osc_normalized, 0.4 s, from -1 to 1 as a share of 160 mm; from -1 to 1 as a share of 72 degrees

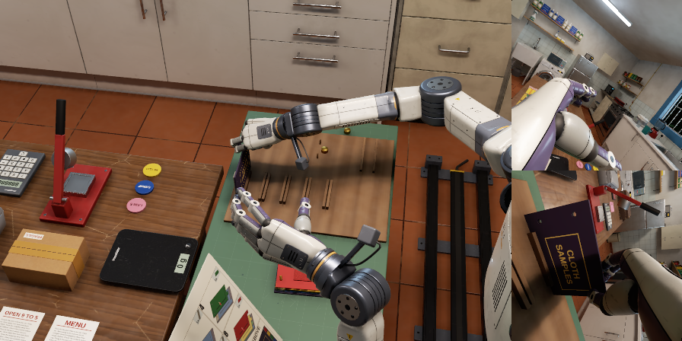R 692 -491 108, 29 -53 -80, 92 39 8, 24, tips 17 47 122, 21 88 126, 4 84 125, -10 40 66, -21 39 60. L 532 29 487, 38 -92 -11, -88 -33 -34, 96, tips 15 12 123, 21 -106 124, 4 -106 125, -13 -107 122, -28 -104 102. Base. Camera 378 761 1304, 17 -69 -71, -98 -20 -4

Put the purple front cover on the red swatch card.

[0.000, 0.001, -0.007, 0.000, 0.000, 0.000, 0.59, 0.009, 0.043, -0.025, 0.000, -0.047, 0.000, 0.001, -0.028, 0.003, 0.000, 0.000, 0.000, 0.000, 0.000, 0.000, 0.000, 0.000, 0.000, 0.000, 0.000, 0.000, -1.00, 0.000, 0.000, 0.000, 0.000, 0.000, 0.000, 0.000, 0.000, 0.000, 0.000, 0.000, 0.000, 0.000, 0.000, 0.000, 0.000, 0.000, 0.000]
